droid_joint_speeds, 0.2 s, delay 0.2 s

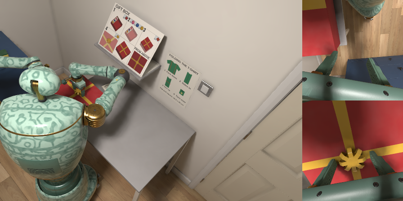R joints 106 30 -97 114 123 -101 -21, 442 -92 899, 0 0 -100, 70 71 0, 80. L joints 113 38 -94 124 -114 106 78, 407 127 949, 0 0 -100, -44 90 0, 70. Torso joints 240. Base. Camera -572 -335 2097, 62 -17 -77, -6 -98 16

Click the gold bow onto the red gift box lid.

[0.19, 0.00, 0.05, -0.02, 0.26, -0.09, 0.01, 0.25, 0.00, 0.00, 0.00, 0.00, 0.00, 0.00, 0.00, 0.36, 0.000, 0.000, 0.000, 0.00]
